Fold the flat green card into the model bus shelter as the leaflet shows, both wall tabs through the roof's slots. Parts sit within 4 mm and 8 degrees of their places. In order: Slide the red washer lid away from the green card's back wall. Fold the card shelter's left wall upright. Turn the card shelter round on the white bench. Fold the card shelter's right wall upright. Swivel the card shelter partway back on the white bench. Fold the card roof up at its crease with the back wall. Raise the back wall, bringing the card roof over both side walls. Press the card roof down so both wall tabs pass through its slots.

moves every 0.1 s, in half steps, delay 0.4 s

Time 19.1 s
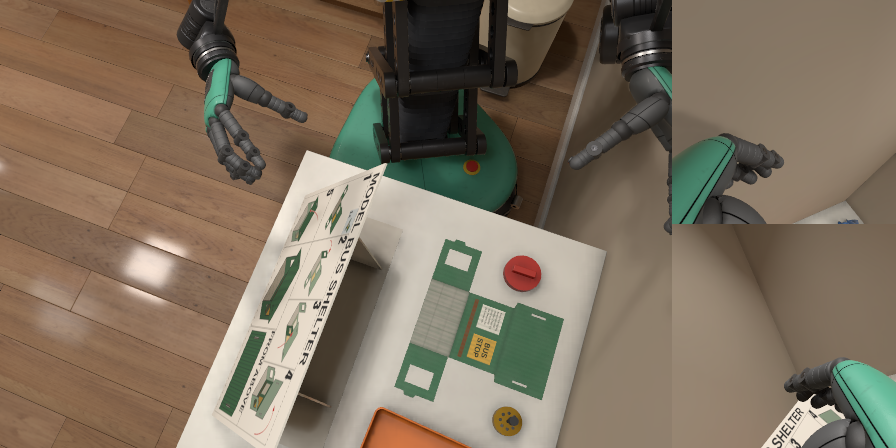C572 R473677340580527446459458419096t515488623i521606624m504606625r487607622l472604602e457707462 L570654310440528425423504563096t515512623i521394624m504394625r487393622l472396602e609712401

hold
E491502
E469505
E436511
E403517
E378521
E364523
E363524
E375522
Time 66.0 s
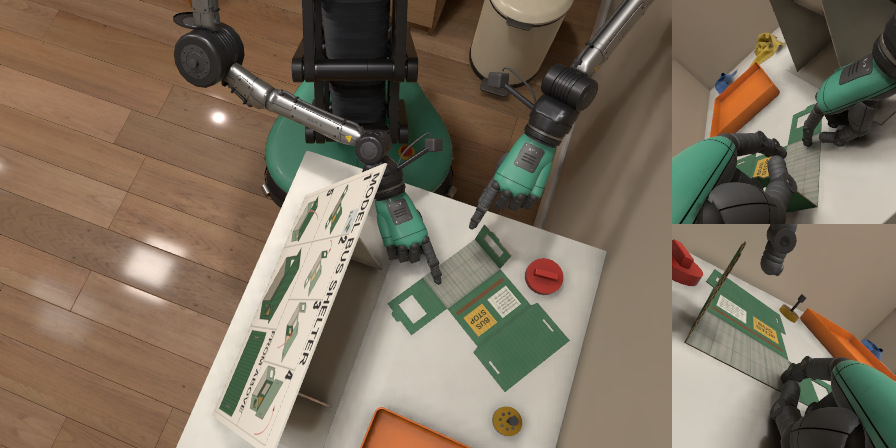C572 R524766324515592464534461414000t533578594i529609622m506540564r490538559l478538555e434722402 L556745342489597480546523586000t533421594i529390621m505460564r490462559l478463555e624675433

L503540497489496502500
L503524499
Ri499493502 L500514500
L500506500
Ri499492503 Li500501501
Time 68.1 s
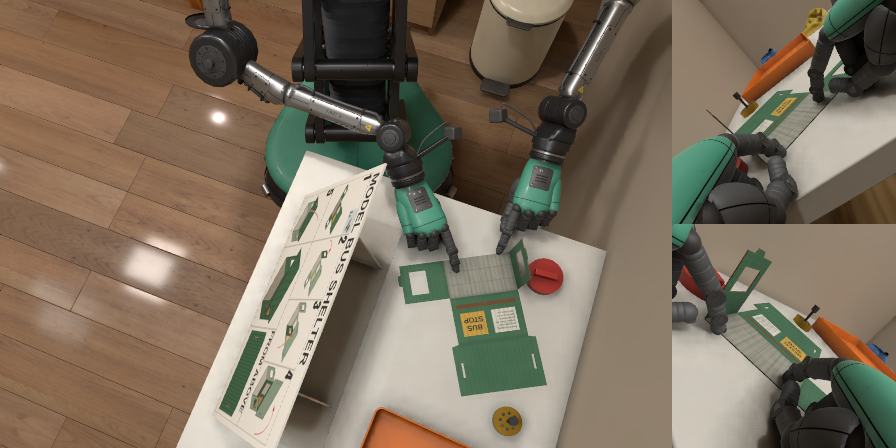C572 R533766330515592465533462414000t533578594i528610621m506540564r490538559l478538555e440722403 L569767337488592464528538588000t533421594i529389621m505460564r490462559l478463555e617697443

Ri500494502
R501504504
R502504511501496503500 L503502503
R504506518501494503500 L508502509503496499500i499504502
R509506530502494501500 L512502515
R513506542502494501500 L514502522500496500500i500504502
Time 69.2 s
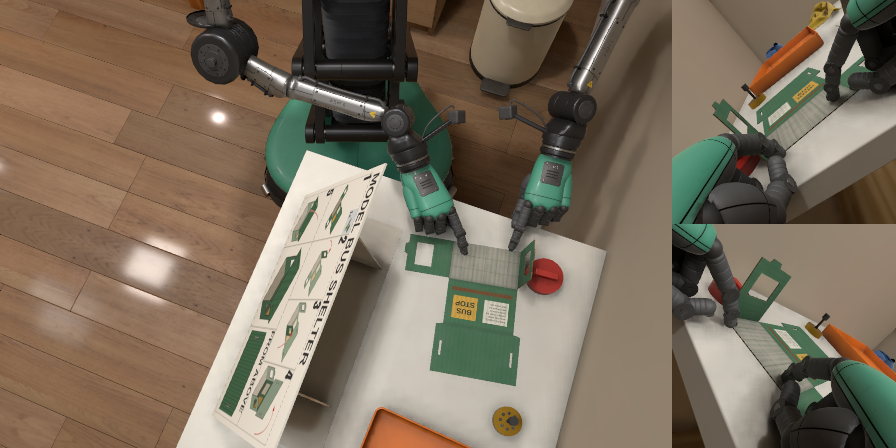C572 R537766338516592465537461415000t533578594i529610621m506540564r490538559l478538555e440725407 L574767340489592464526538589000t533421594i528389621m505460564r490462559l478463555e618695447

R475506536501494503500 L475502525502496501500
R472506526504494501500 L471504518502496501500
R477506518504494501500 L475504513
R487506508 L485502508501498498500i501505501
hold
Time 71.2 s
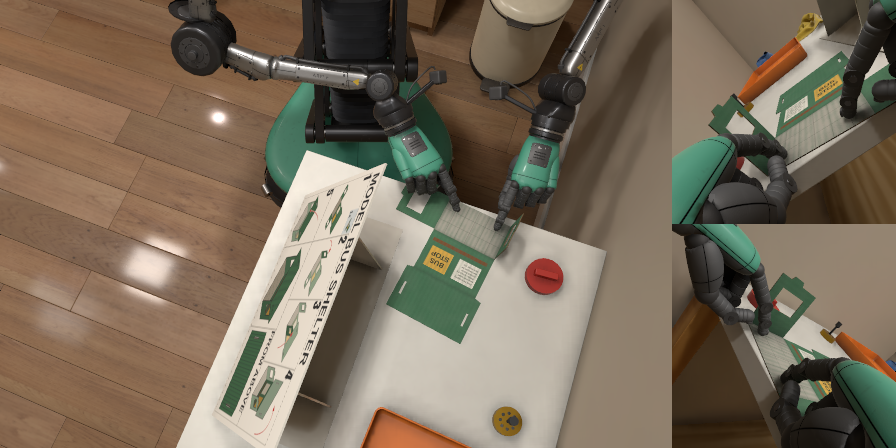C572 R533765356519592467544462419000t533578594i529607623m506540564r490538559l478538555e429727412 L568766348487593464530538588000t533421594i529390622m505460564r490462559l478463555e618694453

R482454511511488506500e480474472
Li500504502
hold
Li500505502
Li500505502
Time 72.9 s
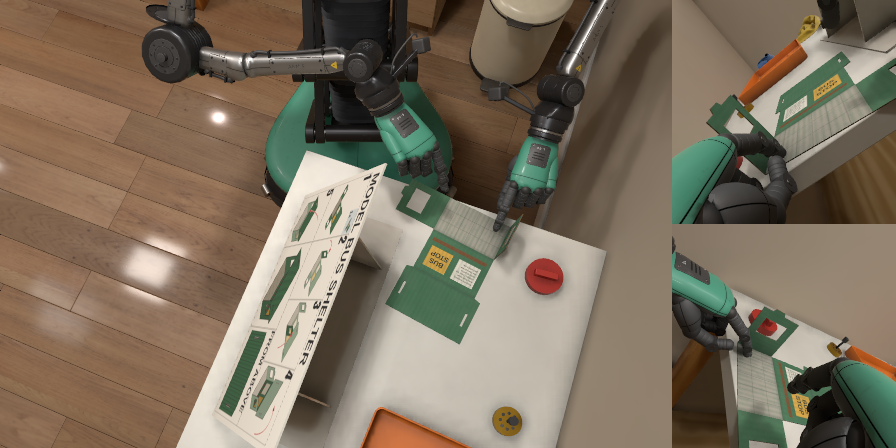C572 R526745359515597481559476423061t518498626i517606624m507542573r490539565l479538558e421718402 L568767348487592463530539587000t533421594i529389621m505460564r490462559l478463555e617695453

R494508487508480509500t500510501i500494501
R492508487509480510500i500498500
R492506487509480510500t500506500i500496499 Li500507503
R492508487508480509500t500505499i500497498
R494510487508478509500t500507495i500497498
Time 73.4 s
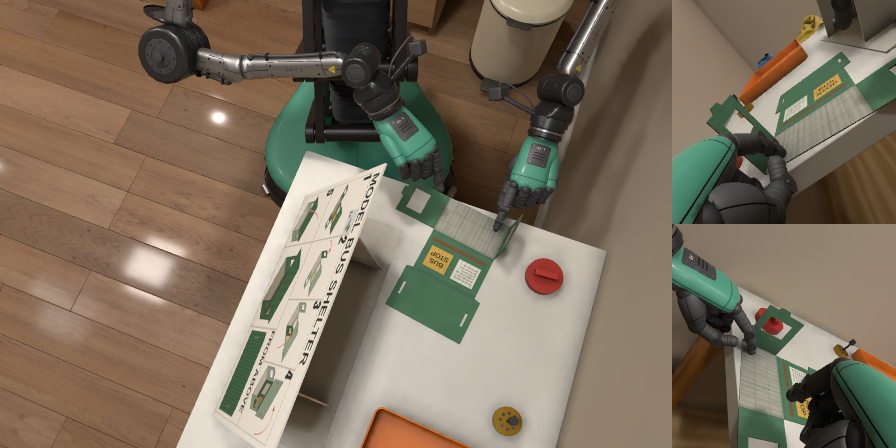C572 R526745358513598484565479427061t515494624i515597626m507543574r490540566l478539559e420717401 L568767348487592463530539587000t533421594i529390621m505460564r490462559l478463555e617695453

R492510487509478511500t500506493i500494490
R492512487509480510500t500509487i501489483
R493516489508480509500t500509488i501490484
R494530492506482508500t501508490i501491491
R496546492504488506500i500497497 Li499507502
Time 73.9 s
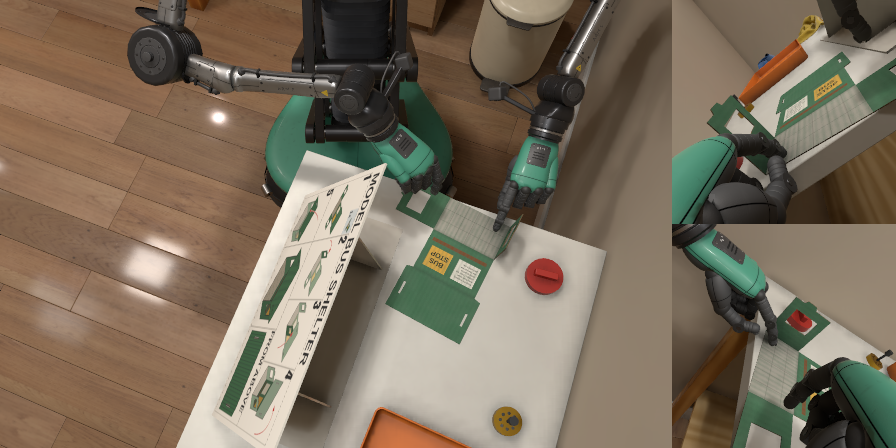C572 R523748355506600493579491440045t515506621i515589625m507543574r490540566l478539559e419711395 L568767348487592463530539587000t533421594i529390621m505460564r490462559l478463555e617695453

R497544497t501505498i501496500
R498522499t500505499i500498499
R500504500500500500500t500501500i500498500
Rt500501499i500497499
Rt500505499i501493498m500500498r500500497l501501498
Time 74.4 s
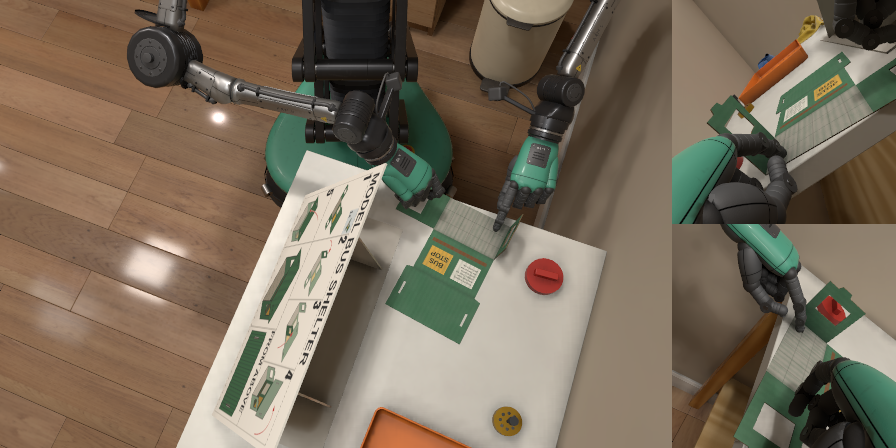C572 R521756353500600500588500452026t517518607i516575607m507543574r490540566l478539559e420708392 L568767348487592463530539587000t533421594i529390621m505460564r490462559l478463555e617696454

R501500498t500501500i500500501m499500501r500500501l501500500
Rt500504500i500496500m500500499r500500499l500500499
Rt500499501i499503501m500500501r500500502l500500501
Rr500500501
hold
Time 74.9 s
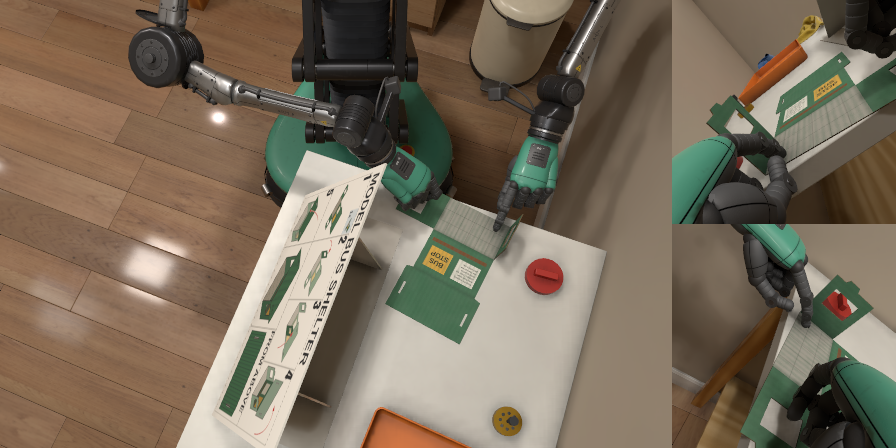C572 R521758353500600500588500452018t516523605i517568606m507543573r490540564l479539558e420709393 L568767348487592463530539587000t533421594i529390621m505460564r490462559l478463555e617696453

hold
hold
R499512502 Li500508503
R499522504500498500500
R499524502
R500522500
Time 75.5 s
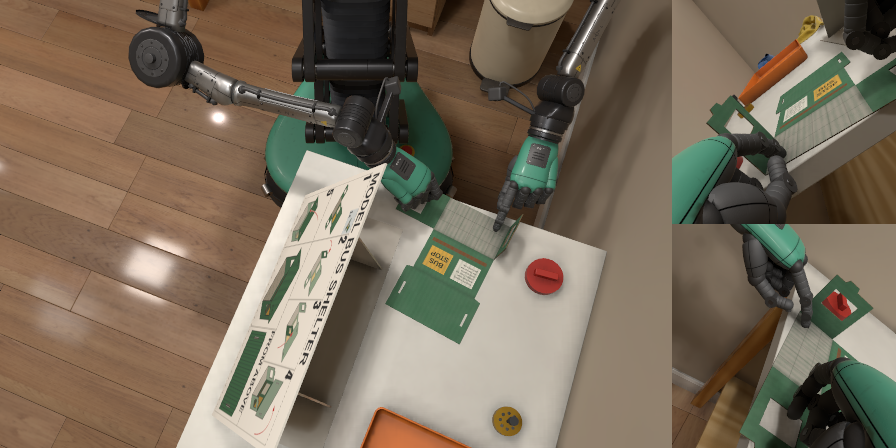C572 R521758353500600500588500452019t516523606i517571607m506543574r490540566l479539559e420709393 L568767348487592463530539587000t533421594i529390621m505460564r490462559l478463555e617696453

R502518501
R500514500
R500510500
Ri500501501
Ri500501502
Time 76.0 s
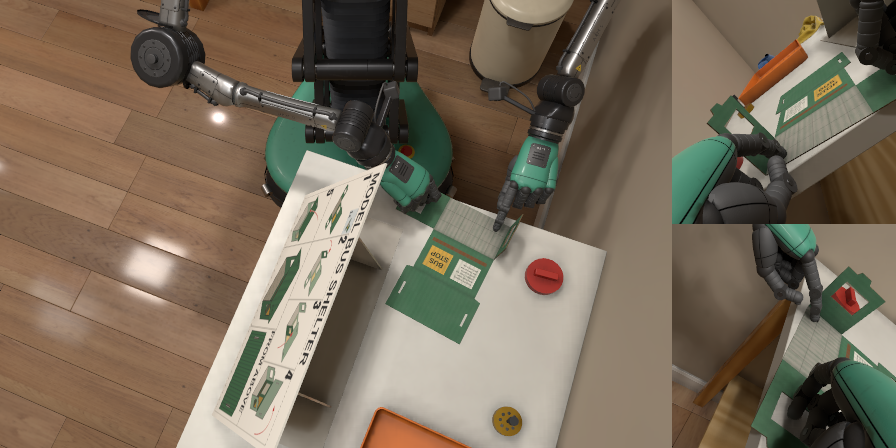C572 R521763354500600500588500453020t516523606i517571607m506543574r490540566l479539559e421710394 L568767348487592463530539587000t533421594i529390622m505460564r490462559l478463555e617695453

Rt501499501
Rt501502501i500499502
Rt501505500i500496501 Li500507502
hold
Ri500496501
Ri500496501
Rt500502500i500496501
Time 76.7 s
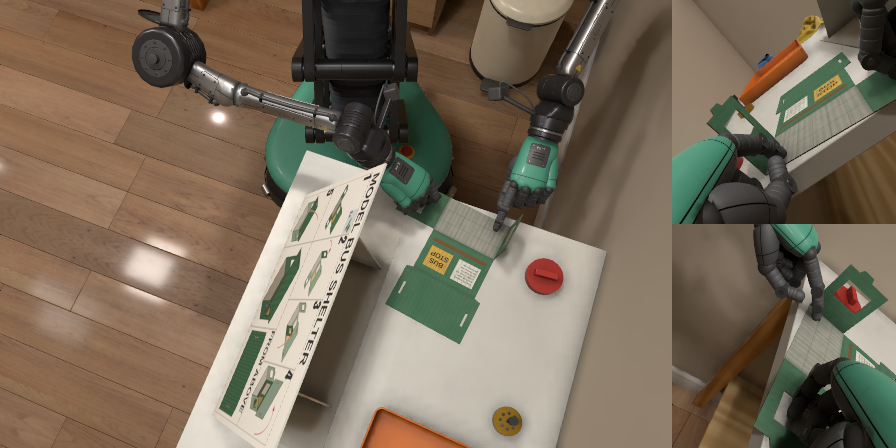C572 R522763353500600499588499453019t517523606i517570607m506543574r490540566l479539559e421710394 L568767348487592463530539587000t533421594i529390622m505460564r490462559l478463555e617696453

Rt500502500i500496501
Rt500503501i500496501
Rt500503501i500496501
Rt500499500i500496501
Ri500496501
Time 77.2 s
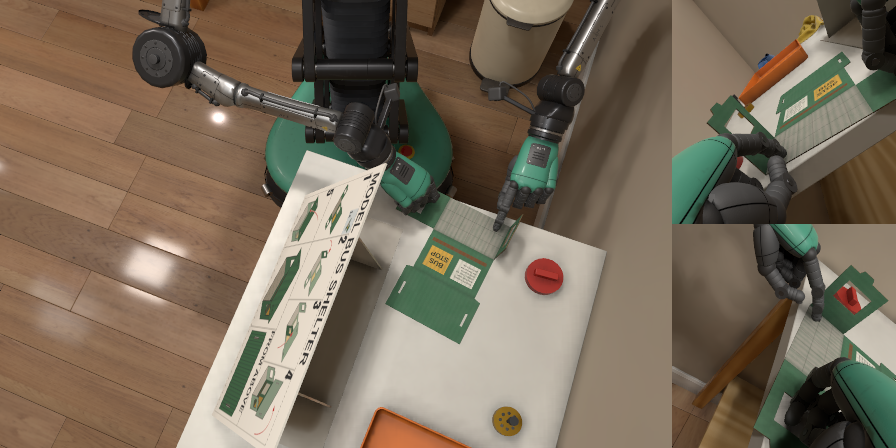C572 R522763353500600499588499453011t517528606i518565607m506543574r490540566l479539559e421710394 L568767348487592463530539587000t533421594i529390621m505460564r490462559l478463555e617696453

Ri500496501
Rt500503499i500498499r500500499 Li499508502
Rt501506499m500500498r500500497l500500498
R495508503503500505500i501497499m500500497
R498496499508500515500t501503499m500500497r500500497l501500497
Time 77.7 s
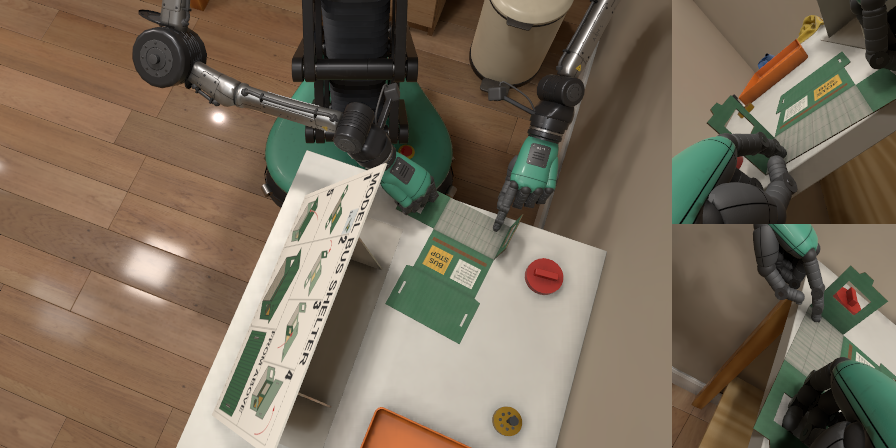C572 R522763353501600499588499453008t517529606i518560607m506543574r490540566l479539559e421710394 L568767348487592463530539587000t533421594i529390621m505460564r490462559l478463555e617696453

R501484498513500525500m500500497r500501498l501501498 Li500508503
R505478497516500529500r500501498e547466461 Li500509503
R505476497517502531500
R506476496517502531500 Li499508503
R508478496517500531500 Li499507503
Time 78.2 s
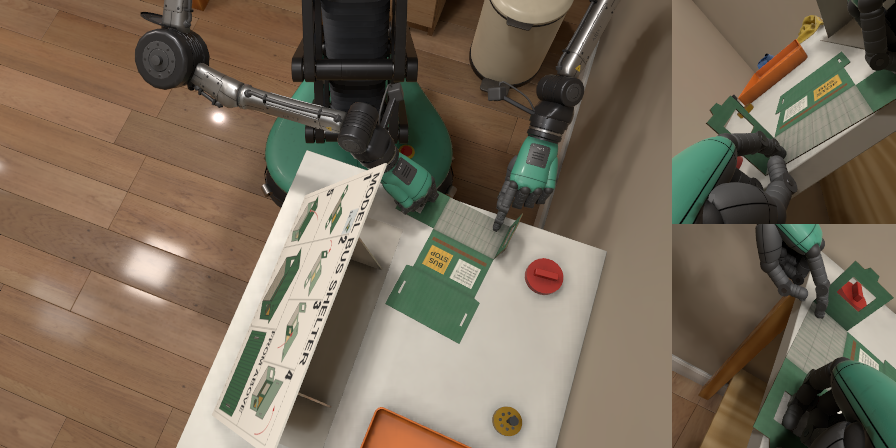C572 R521762353494600503588507453007t518531607i519561608m506543571r490540563l479539557e423710393 L567767348487592463530539587000t533421594i529391621m505460564r490462559l478463555e617696453

R510480495515500530500
R510482495515500530500
R511482493516500529500e572460482 Li498507502
R513482494516500529500e575450485
R513482492515502530500e582448494
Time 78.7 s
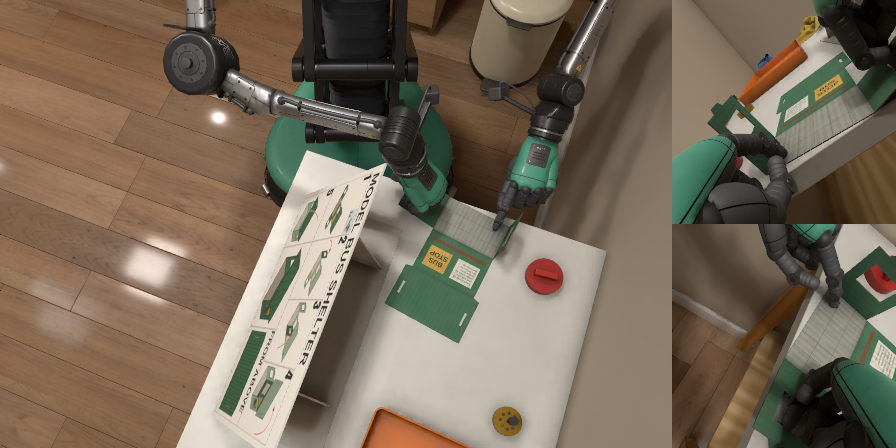C572 R522756353466592518582539457006t518531607i519561608m507543569r490541562l479540556e438701384 L568767348487592463530539587000t533421594i530390622m505460564r490462559l478463555e617695453

R513484492514500528500i500497498e583452503
R508490494509500516500t500501500i500499500
Rt500499500i500501500
R498498499t500498500i500501500
Rt500497500i500502500
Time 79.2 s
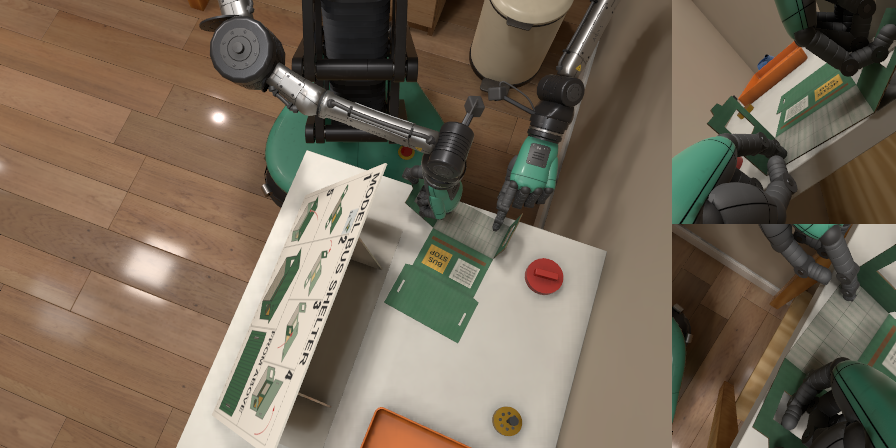C572 R524751352442575531567566465006t518531607i519561608m507543569r490541561l479540556e458690380 L567767348487592463530539587000t533421594i529391621m505460564r490462559l478463555e617695454

Rt500497500i500502500
Rt500496500i500504499
Ri499504500m500500502r500500502l500500502
Rt500499500m500500504
Rr500499503
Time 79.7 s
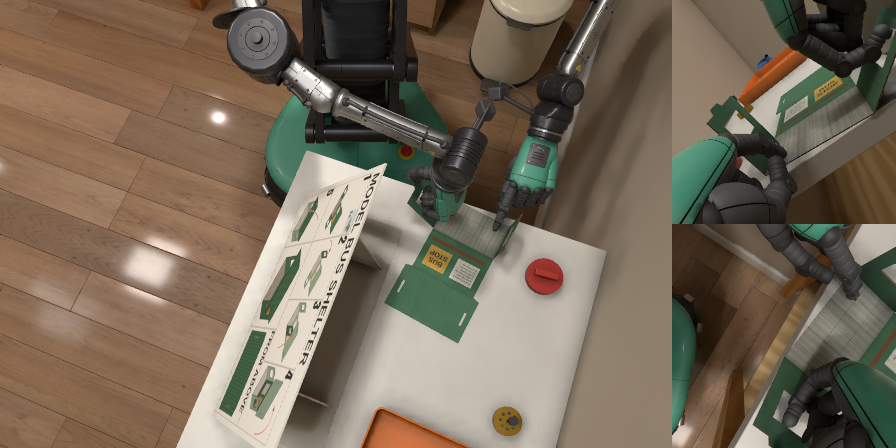C572 R525750352439572533564570467010t518529607i518564608m507543569r490541561l479540556e465686380 L567767348487592463530539587000t533421594i529391621m505460564r490462559l478463555e617695453

R500502500498500499500t499499500i499502500m500500503r500500502l500500501 Li499506502
R496508501492500487500r500500502l500499501
R491512503486500474500t499498500
R485514506482500466500t500498500i500501500l500499501
R485516508482500465500
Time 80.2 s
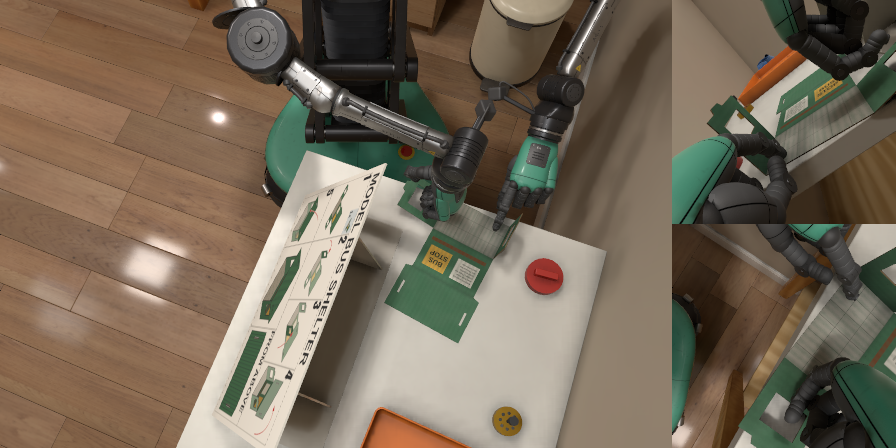C572 R525750352439572532564569466014t518526607i517568608m506543573r490540564l479540558e465686380 L567767348487592463530539587000t533421594i529391621m505460564r490462559l478463555e617695453

R485518508484500465500
R485518508482500466500
R485518508482500466500
R487520506484500467500t500499500i500501500 L502506501
R492518504484500467500e433522528
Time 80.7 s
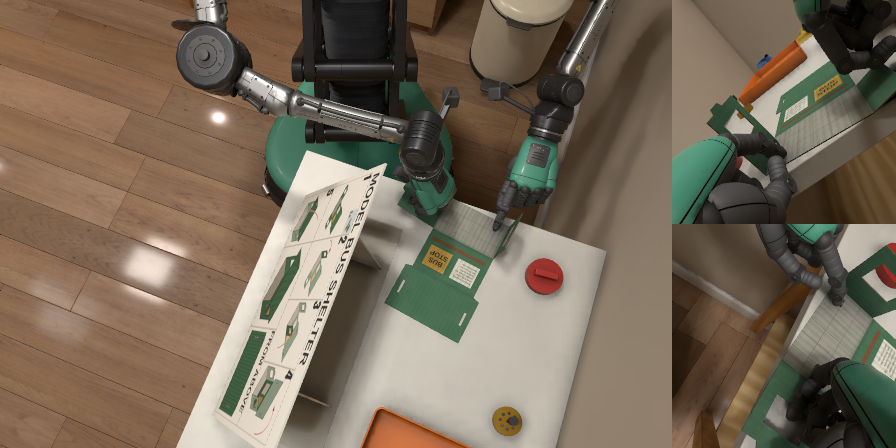C572 R523754353460589521579545458018t517524607i517570608m506543574r490541566l478539559e445692379 L567767348487592463530539587000t533421594i529390621m505460564r490462559l478463555e617695453

R497518503482498466500
R500518500482498466500
R500516500485500470500
R501508498490500480500
R501504498
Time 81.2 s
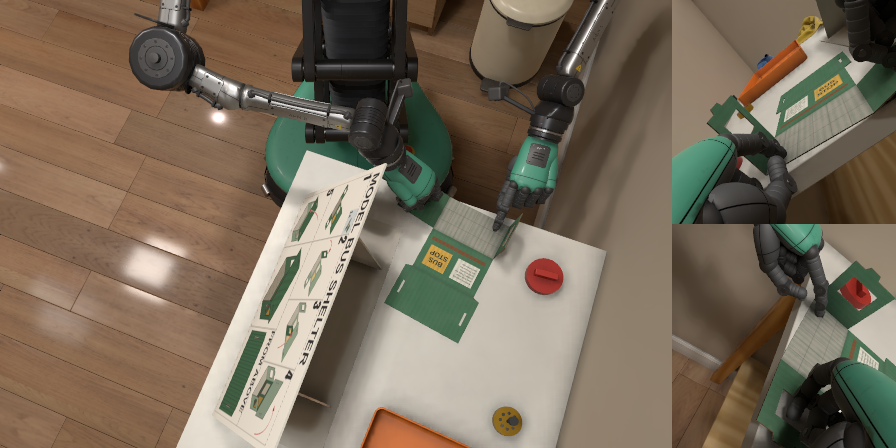C572 R521759354491599504588510453019t517523607i517571608m506543574r490541566l478539559e424699385 L567767348487592463530539587000t533421594i529390621m505460564r490462559l478463555e617695453

Li498506503
hold
hold
Li499505502
hold
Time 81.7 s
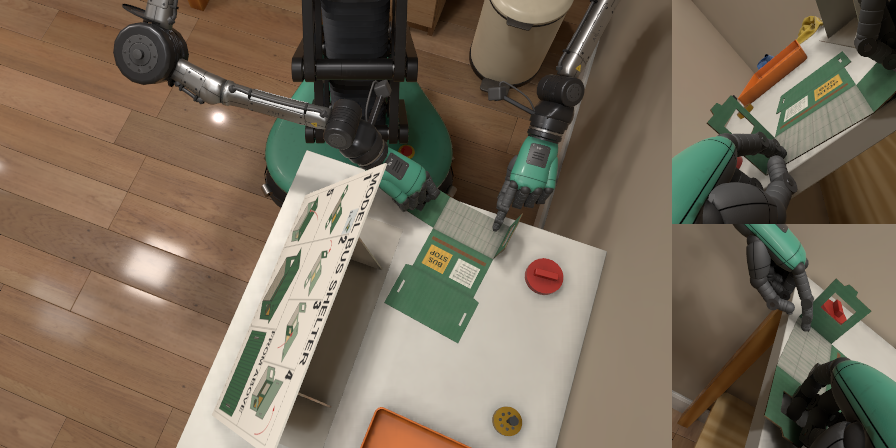C572 R522762354509599495588489453019t517523607i517571608m506543574r490541566l478539559e416705392 L567767348487592463530539587000t533421594i529390621m505460564r490462559l478463555e617695453

R503500497
hold
R501500498
Li499505501
hold
R506502496499504497500
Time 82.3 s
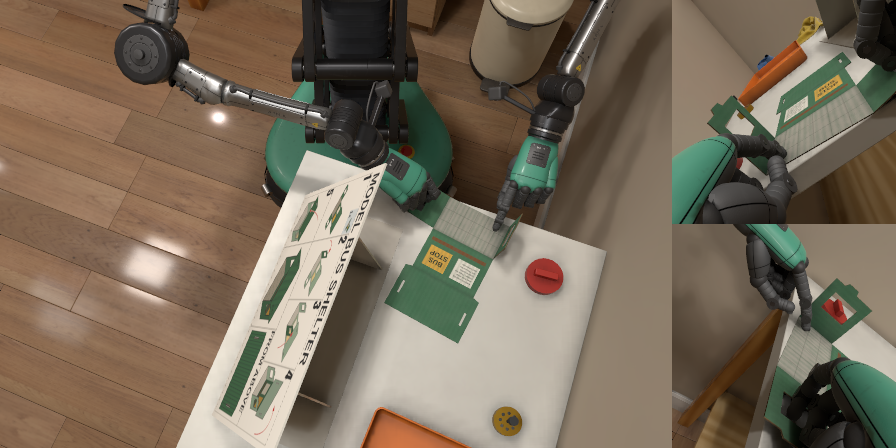C572 R522762353509599495588490453019t517523607i517571608m506543574r490541566l478539559e416705392 L567767348486592463530539587000t533421594i529390622m505460564r490462559l478463555e617695454

R518502491496510494500 Li499507501
R522494491494512492500
R516480491495506490500
R513468487492502487500t500502500i500499500 Li499508502
R511464485489500484500i500499500 Li499507502
R513462481486500478500t500501499
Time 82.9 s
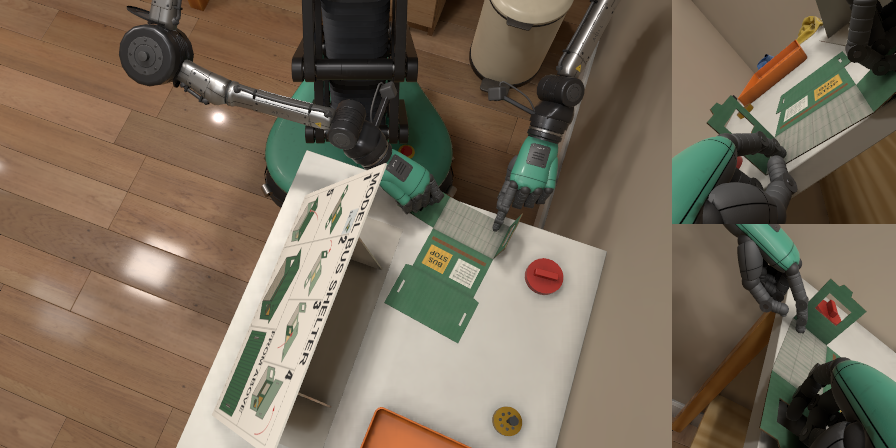C572 R524762352511599493585486450019t517523607i517571608m506543574r490541566l478539559e417706392 L567767348487592463530539587000t533421594i529390621m505460564r490462559l478463555e617695453

R514462477484500473500t500504498i501496498m500500499r500500499
R516466478484498473500t500508497i501492496m500500497r500500497l501501498 Li499506503
R517474480486498478500t501512497i502489496
R517482482489500482500t501509498m500500497r500500497l501501497 Li500507503
R516484484491500482500t500495502i499506503m500500502r500500502l500500502
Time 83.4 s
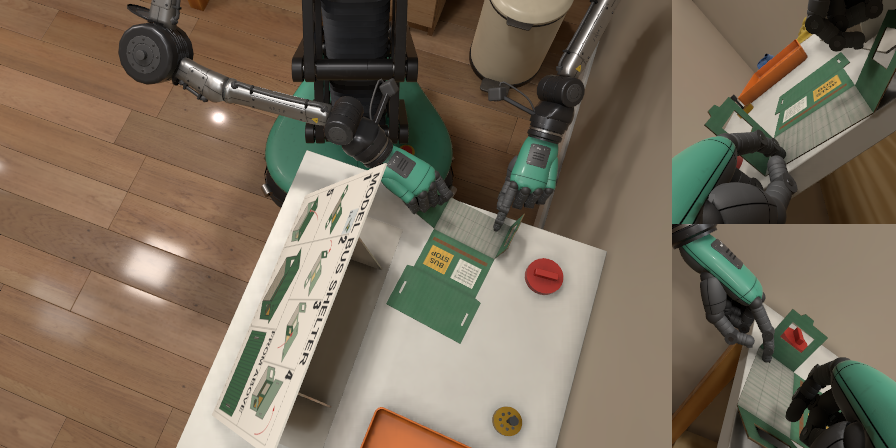C572 R528752347527595483581468450017t517524606i517569608m506543574r490541566l478539559e416708395 L568767348487592463530539587000t533421594i528391620m505460564r490462559l478463555e617695453

R523484482489500482500r500500502l500500502 Li500506503
R534482480486500478500
R544488475487500481500m500501502r500500502l500499501
R551498473493500489500 Li500505502
R551510473t500501500i500499500
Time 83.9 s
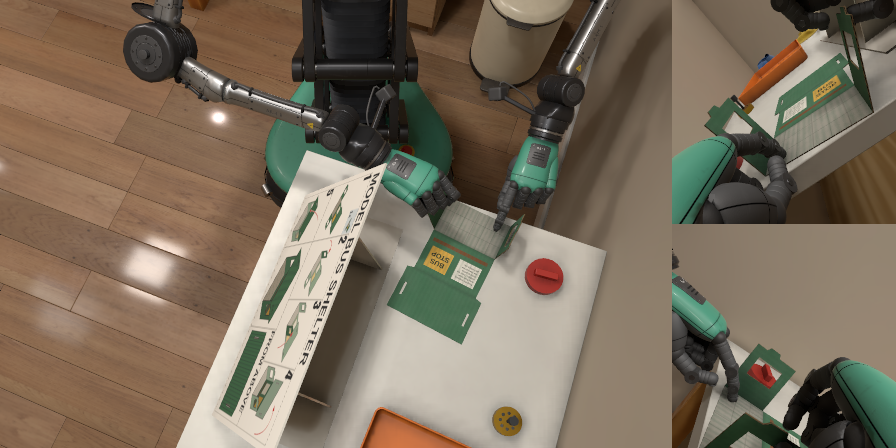C572 R534746342545585472573447456007t518531605i518563606m507543572r490540564l479540558e416712398 L568767348487592463530539587000t533421594i528391621m505460564r490462559l478463555e617695453

R547522474501500503500t500505499i500495499m500500498r500500498l500500499 Li500504501
R540532475504500508500t500506498i500495498m500500497r500500497l500500498
R532540481506502508500t501506498i501495498m500500497l501500498
R523542487506502508500t501505499i501496499m500500497r500500497l501501498 Li500506502
R518540489505500510500t501504499i501496499m500500497l500501498
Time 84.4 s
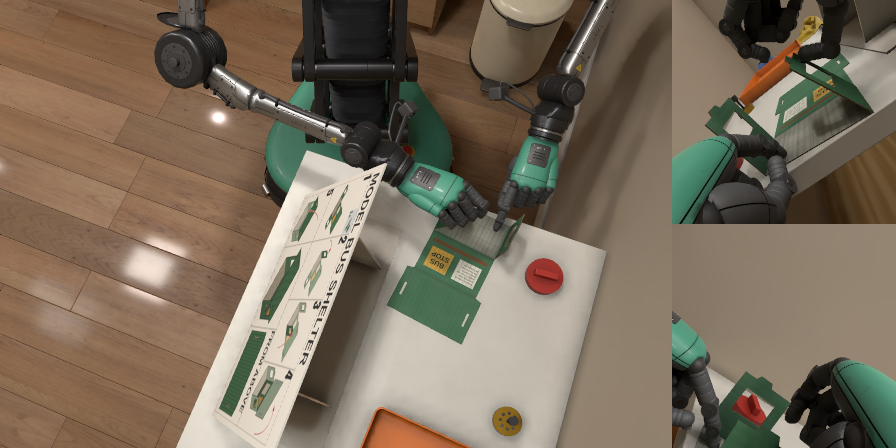C572 R546745335554578467566437460014t517527606i517567607m507544574r490540566l479539559e428717398 L568767348487592463530539587000t533421594i529390622m505460564r490462559l478463555e617696454

R513532492504500508500t500504499i500496499r499501498
R508524494504500506500t500505499i500495499l500500499
R505518497t500505499i501495499m500500499r500501499l500500499
R503508497t500505499i501495499m500500499r500500499
Rt499494503i499505503m500500502r500500502l500500502
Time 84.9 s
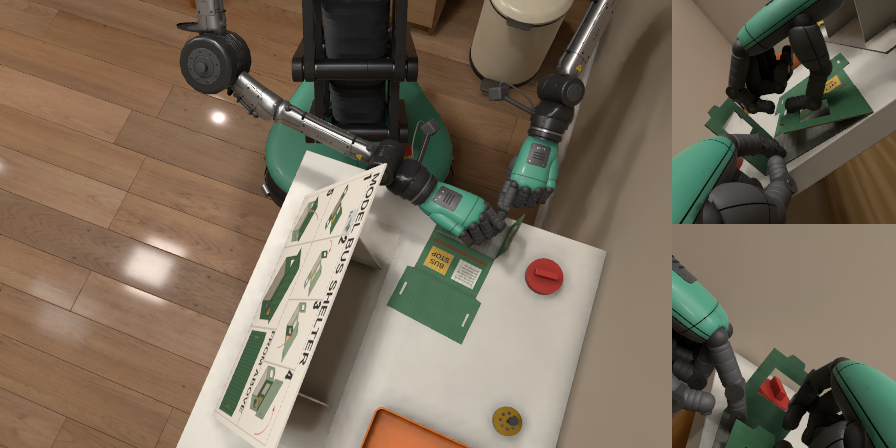C572 R554755331547583471571445457001t518536604i519559605m507544569r491541562l479540556e439714393 L568767348487592463530539587000t533421594i529390621m505460564r490462559l478463555e617696454

hold
R497494501r500500502
R493484502497500497500t500494503m500500502r500500502l500500502
R485466506494500492500t500493502i499504501m500500502r500500502
R478450509495500490500t500496500m500500502r500500502
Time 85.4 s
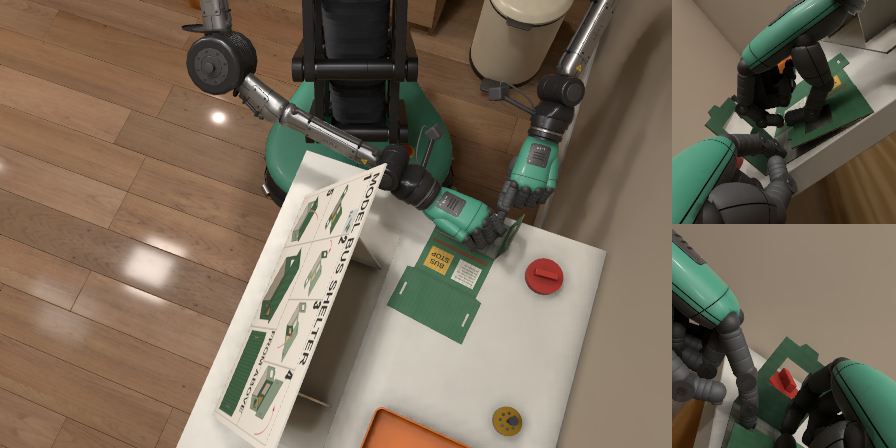C572 R555758331546584472572446456000t518539604i519557606m507544569r490541562l478540556e442713392 L568767348487592463530539587000t533421594i529390621m505460564r490462559l478463555e617696454

R469448517493500489500t500496499i499505500m499500502
R461454523493500489500t500497500i500504500r500499501l501499501
R454466525494500492500t500497500m500500502
R452478524499500496500
R452490524502500501500
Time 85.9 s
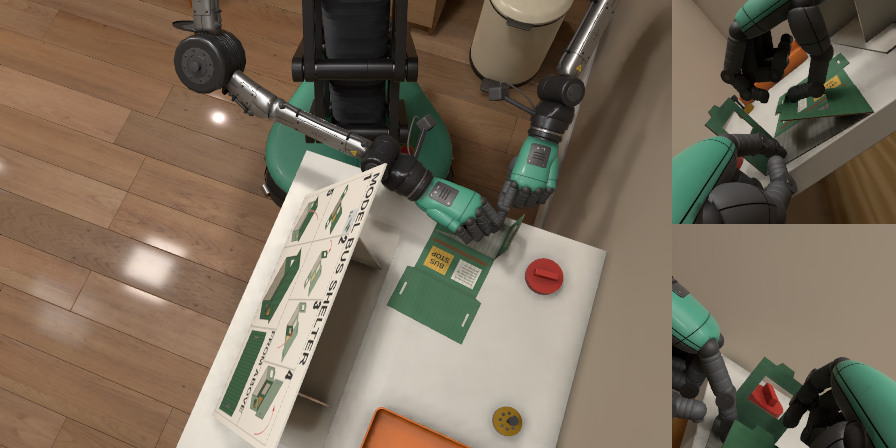C572 R551750332550581469569441458009t517530607i518564608m507544572r490541565l478540559e437715394 L568767348487592463530539587000t533421594i529390621m505460564r490462559l478463555e617696454

R454498525503500503500e448490510
R463496521506502508500e461486504 Li500506501
R478488520512508515500e480488497
R489482520514510520500e496490492
R491482520514512522500e502492488
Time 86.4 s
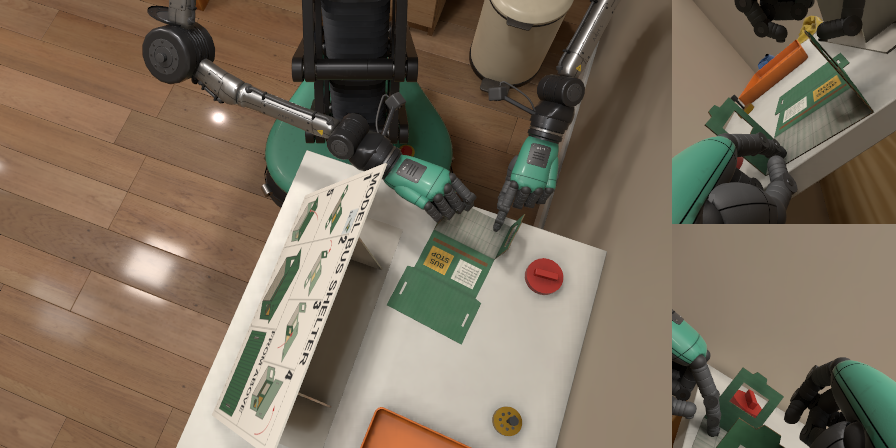C572 R538743339553578467566437459014t517526606i518567608m506544575r490540566l479539560e422717401 L568767348487592463530539587000t533421594i529390621m505460564r490462559l478463555e617696454

R493484515511508516500e504492489
R496494507506504508500e503496492
Re501498498
Li500506503
hold
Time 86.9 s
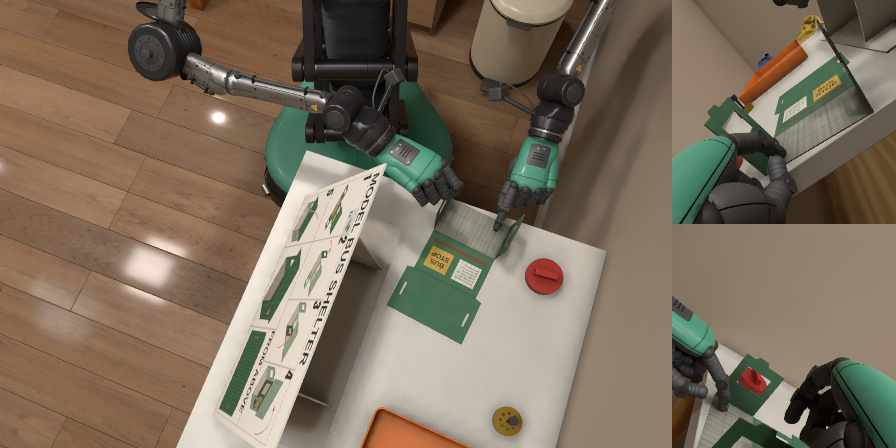C572 R533740345538588472571452448014t517526606i518567608m506544575r490540566l479539560e417715401 L568767348487592463530539587000t533421594i529390620m505460564r490462559l478463555e617695453

Rt503502501i499504502m500500501 Li500507503
Rt525515503i499517509m499499515r500499505l500500501
Rt543533496i501543508m497529545r498509535l500500514
Rt543549482i505559494m497582543r494551554l492522540
Rt521556469i508549485m499601512r493595530l482564536
Rt494548469i508527485m501574484r494587499l478580508
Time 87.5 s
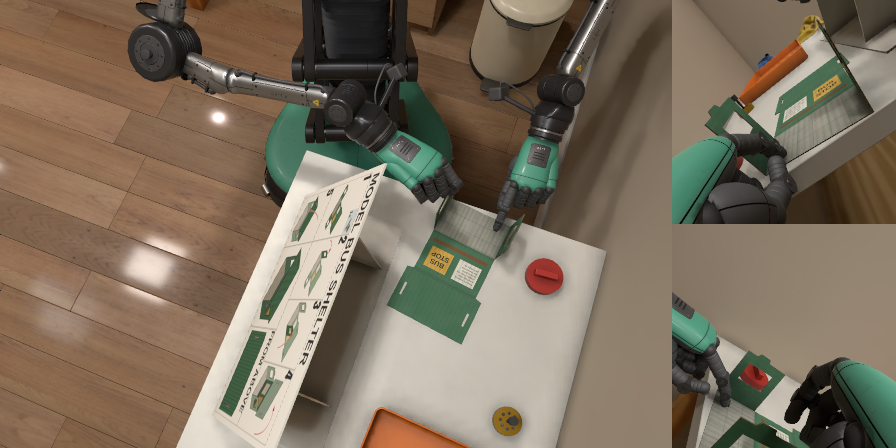C572 R532739346536589473572455447014t518527606i517568609m506544575r490540566l479539560e417714400 L568767348487592463530539587000t533421594i529390621m505460564r490462559l478463555e617695453

Rt488528481i505511492m501530483r499548482l486557487
Rt494510492i503502498m500506495l496521487
Rt498497506i502493506m500479512r501493505l500502498
Rt493488514i502486511m501423514r503446517l504478513
Rt484482518i502476517m501398475r506406489l514435508
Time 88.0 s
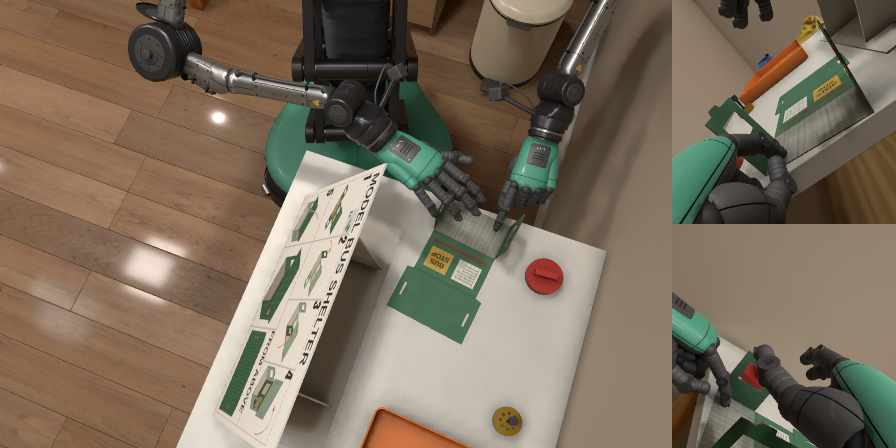C572 R532739346536589473572455447031t567592581i524636604m504641613r483625614l461597602e417714400 L568767348487592463530539587000t533421594i529390621m505460564r490462559l478463555e617695454

Rt477482513i502482512m501424441r506417449l519423474
Rt482488506r503458443l513447455
Rt489496501i500493503l507485459
Rt497497501m500500494r501500492l503501483 Li499506502
Rt500497501m500501498r500501495l501502494
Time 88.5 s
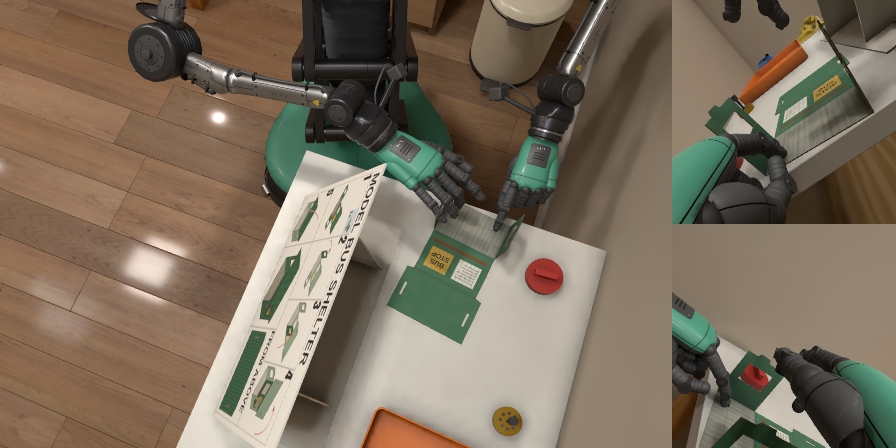C572 R532739346536589473572455447000t551591588i528624613m505569619r487578619l464589604e417714400 L568767348487592463530539587000t533421594i529390621m505460564r490462559l478463555e617696454

R500494506503506503500r500501496 L500506500
R500486519509518510500r500501497l500500499 L499506497
R499482529515526513500 L496506494
R499486534514528515500 L494508494i500505502
R504504537513528513500 L494508494
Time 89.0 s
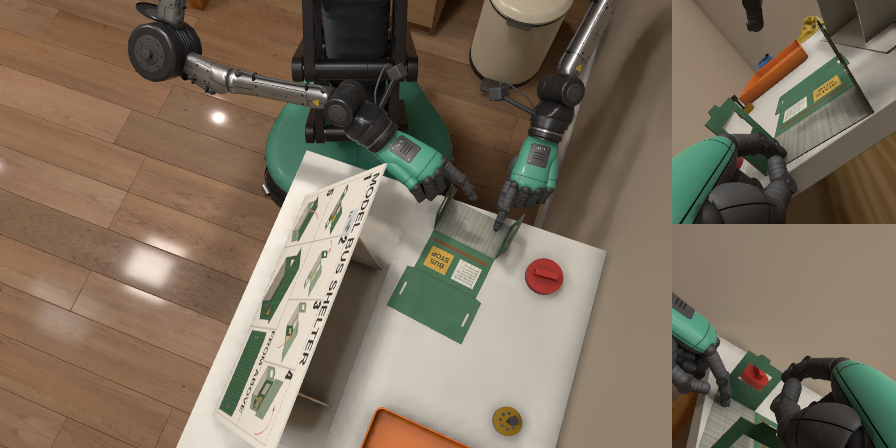C572 R532739346536589473572455447000t533580594i529610621m505540565r490537562l478538555e417714400 L568767348487592463530539587000t533421594i529390621m505460564r490462559l478463555e617696454

R510528546509530510500 L494506494
R512554546506530506500 L495506496i500505502
R514572541501526503500e531534540
R511586523494520498500e516528539
R508592503489514494500e506522538
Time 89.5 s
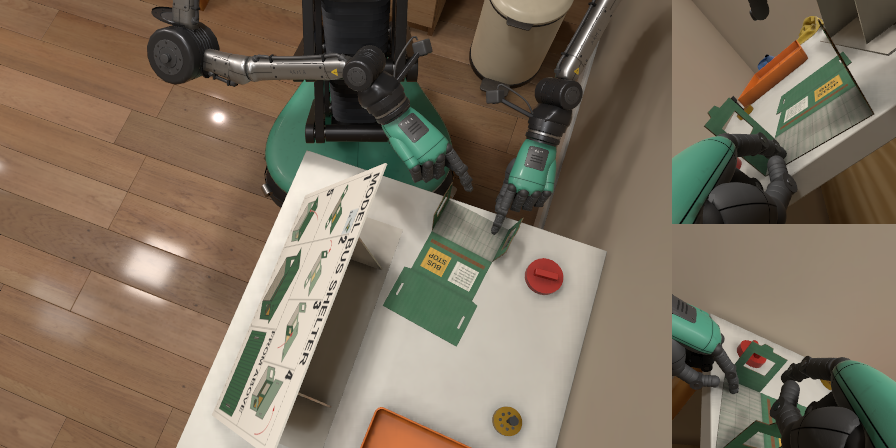C572 R531737354521595477562469428000t533578595i529610621m505540564r490538559l478538554e425719402 L566767346487592463530539587000t533421594i528390622m505460564r490462559l478463555e617696452

R503578492487508494500 Li501505501
R500552494489502494500
R499532497492500497500 Li501504501
R499520497
R499512497
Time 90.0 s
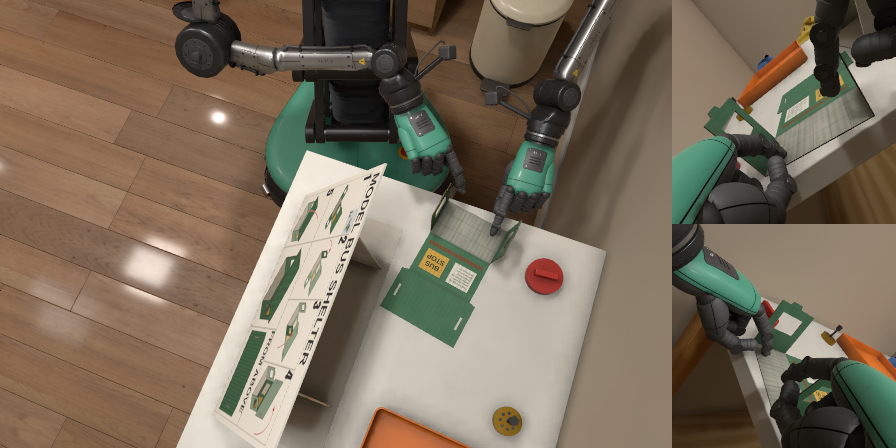C572 R534757361515595472545468416000t533578595i529610621m505541564r490538559l478538554e432727412 L566767345487592463530539587000t533421594i528391622m505460564r490462559l478463555e617697451

hold
Li500503501
hold
hold
R496502492 L499506504
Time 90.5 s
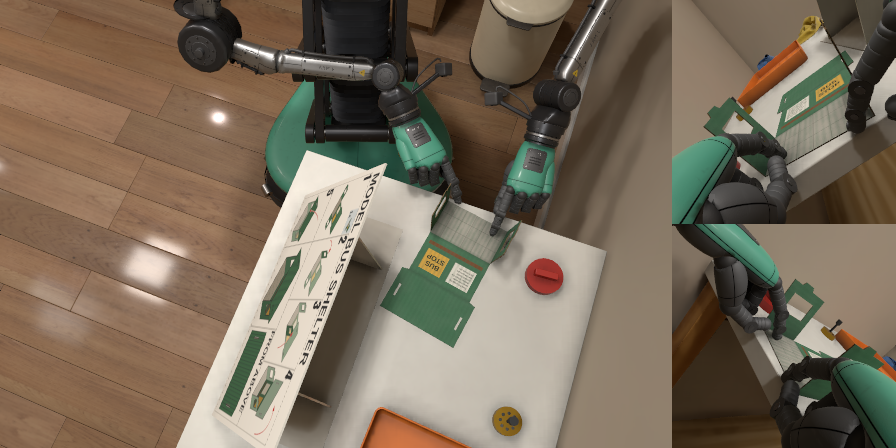C572 R534766360517593466543462418000t533578595i529610621m505541564r490538559l478538554e432729416 L566767345487592463530539587000t533421594i529391621m505460564r490462559l478463555e617697451

R489502488 L497504508i501504502
R478502490 L489504513i501504502
R466500495502498501500 L478504520503498499500
R454500497i499499501 L468504525503496499500e490512516
R448500497500498500500 L461504529503496499500
R450502498i498498501e449486502 L457504528503496499500
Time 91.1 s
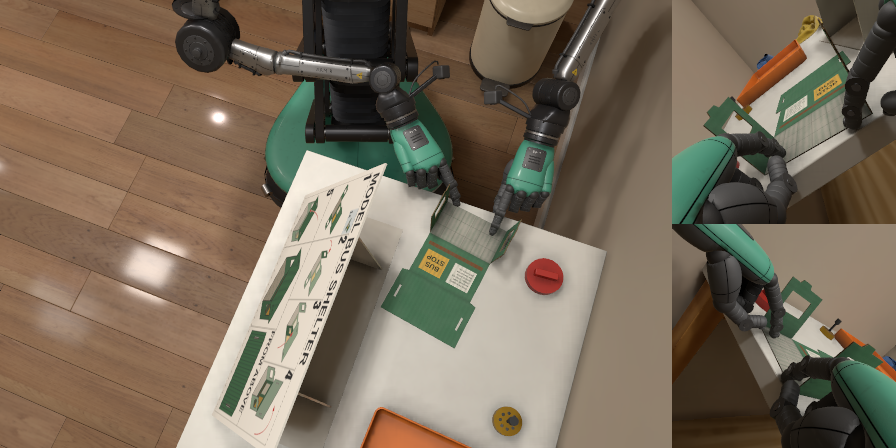C572 R533766359517593466543462418000t533578595i530610621m505541564r490538559l478538554e431729415 L565767346487592463530539587000t533421594i529389621m505460564r490462559l478463555e617697452

R454502499500498500500i498499500 L460504525
R463502498502498501500 L466504520503498499500i501507502
R473502497502498501500i499498500 L474504514503496499500
R487500500 L487504508i501507502
hold
